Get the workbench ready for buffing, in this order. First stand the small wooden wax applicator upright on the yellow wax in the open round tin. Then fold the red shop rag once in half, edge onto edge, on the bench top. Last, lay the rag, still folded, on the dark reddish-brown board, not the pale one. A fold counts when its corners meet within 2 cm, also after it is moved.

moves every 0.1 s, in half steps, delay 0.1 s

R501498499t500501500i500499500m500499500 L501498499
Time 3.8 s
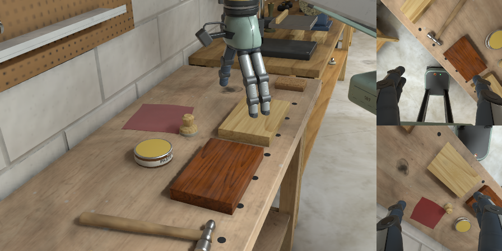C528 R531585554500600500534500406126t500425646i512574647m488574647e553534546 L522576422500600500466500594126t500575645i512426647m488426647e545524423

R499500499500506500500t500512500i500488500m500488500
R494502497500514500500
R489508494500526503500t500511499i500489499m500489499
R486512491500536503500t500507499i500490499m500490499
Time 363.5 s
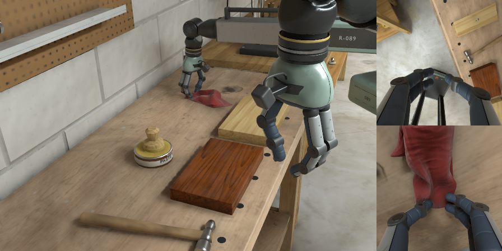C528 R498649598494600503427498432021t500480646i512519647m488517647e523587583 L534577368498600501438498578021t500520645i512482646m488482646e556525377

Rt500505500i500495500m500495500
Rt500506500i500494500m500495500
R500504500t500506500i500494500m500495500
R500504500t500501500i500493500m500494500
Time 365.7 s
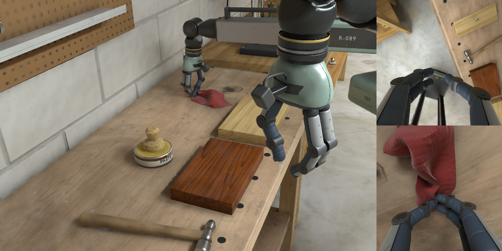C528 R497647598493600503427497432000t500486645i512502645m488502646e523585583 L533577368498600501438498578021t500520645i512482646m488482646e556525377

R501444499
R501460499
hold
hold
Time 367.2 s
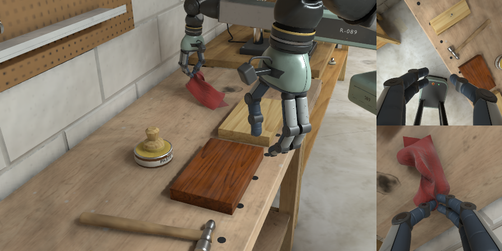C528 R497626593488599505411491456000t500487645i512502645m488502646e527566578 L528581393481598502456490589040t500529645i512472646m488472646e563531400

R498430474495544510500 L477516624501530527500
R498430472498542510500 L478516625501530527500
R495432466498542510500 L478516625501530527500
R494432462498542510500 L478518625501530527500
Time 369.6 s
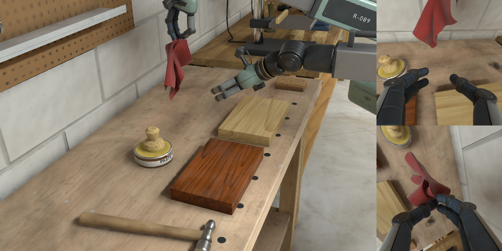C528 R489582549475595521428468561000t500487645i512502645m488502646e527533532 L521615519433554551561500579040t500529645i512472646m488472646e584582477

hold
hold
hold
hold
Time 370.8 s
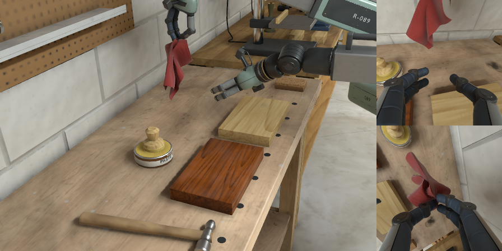C528 R489582549475595521428468561000t500487645i512502645m488502646e527533532 L521616520433553552561500579040t500529645i512472646m488472646e584583478

hold
hold
hold
hold
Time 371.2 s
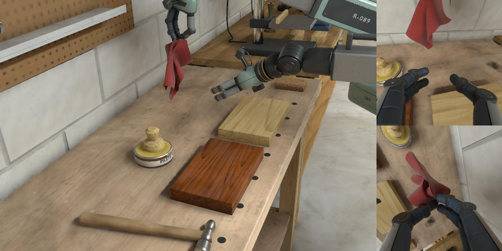C528 R489582549475595521428468561000t500487645i512502645m488502646e527533532 L521616520433553552561500579040t500529645i512472646m488472646e584583478

hold
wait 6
L501496499
L500490497504502504500
L500480497508502509500
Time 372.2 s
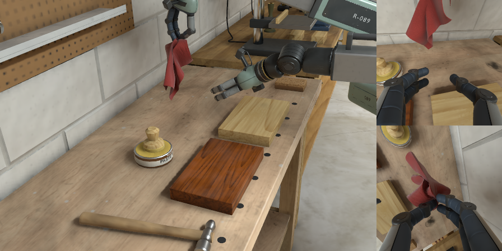C528 R489582549475595521428468561000t500487645i512502645m488502646e527533532 L521616520433553552562500579040t500529645i512472646m488472646e584583478

L500466494514500517500
L499456493519500523500
L500450492520500527500
L499450490520500527500
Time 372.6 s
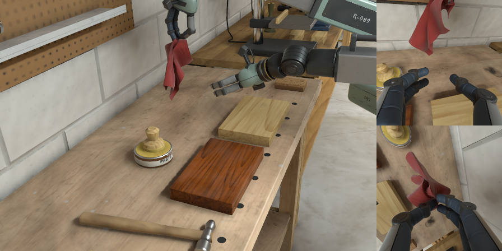C528 R489582549475595521428468561000t500487645i512502645m488502646e527533532 L520610520429541557562500578040t500529645i512472646m488472646e587584474

L499458493518500522500
L499468493514500517500
L499480496
hold
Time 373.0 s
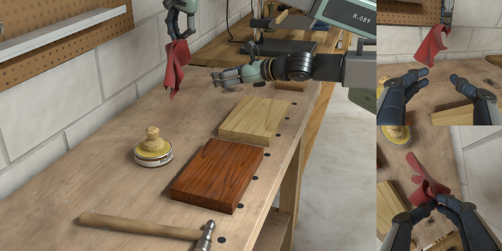C528 R489582549475595521428468561000t500487645i512502645m488502646e527533532 L520603519424526560562500578040t500529645i512472646m488472646e589585472

L500496497501500501500
hold
hold
hold
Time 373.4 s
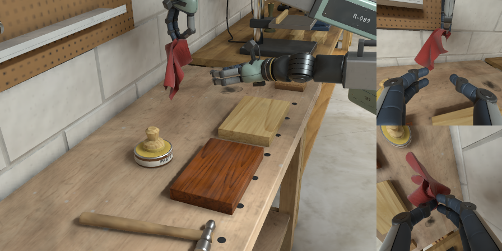C528 R489582549475595521428468561000t500487645i512502645m488502646e527533532 L520602519424525560562500578040t500529645i512472646m488472646e589586472

R500498497500508500500 L497502506500492500500
R501500499499514501500 L493504513500486500500
R503502497497520503500 L488506519500480500500
R504502499498522504500 L487506521500480500500
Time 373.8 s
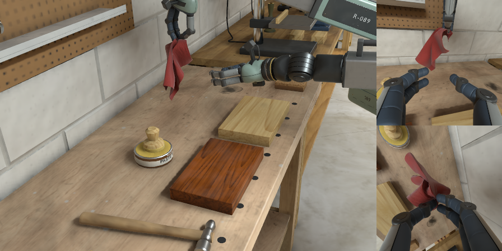C528 R489582549476595522432468566000t500487645i512502645m488502646e527533532 L519603520420525555557500582040t500529645i512472646m488472646e590586476

R503502497498522504500 L485506519500480500500
R503502497498526504500 L488506519500480500500
R503504497496532504500 L488506519500480500500
R504506499496538504500 L491502517501484501500
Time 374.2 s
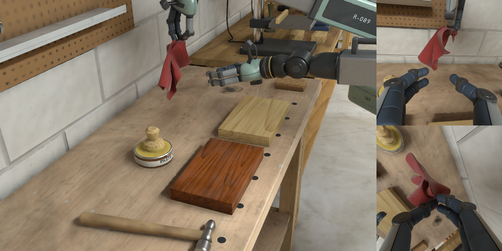C528 R489583549477594524444467576000t500487645i512502645m488502646e527534531 L516605524414525545547500588040t500529645i512472646m488472646e590587484

R504506499496542507500
R504506499496542507500
R504506496496544507500
R504506499496544507500
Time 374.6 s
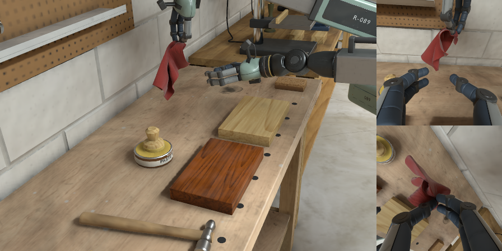C528 R490584549480594527466468588000t500487645i512502645m488502646e526535529 L515605525412524542543500590040t500529645i512472646m488472646e590588487

R503506497496544507500
R503504497494542506500
R504504496496542504500
R504504499496542504500
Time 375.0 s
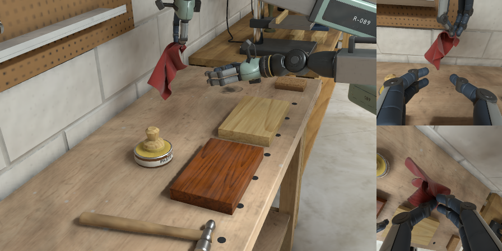C528 R491586549484595528492470595000t500487645i512502645m488502646e524536528 L515605525412524542543500590040t500529645i512472646m488472646e590588487

R504506499497544506500
R504506499496544507500
R506506497496542507500
R504506499496542507500
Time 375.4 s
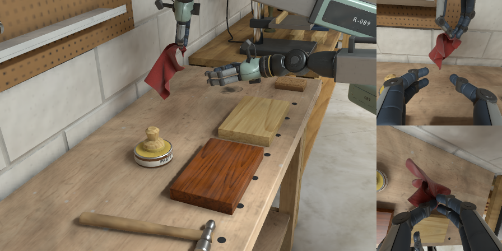C528 R492587549488595530518473594000t500487645i512502645m488502646e522537528 L515605525412524542543500590040t500529645i512472646m488472646e590588487

R504504499496542507500
R504504499496544507500
R504504499496542507500
R504506499496540504500
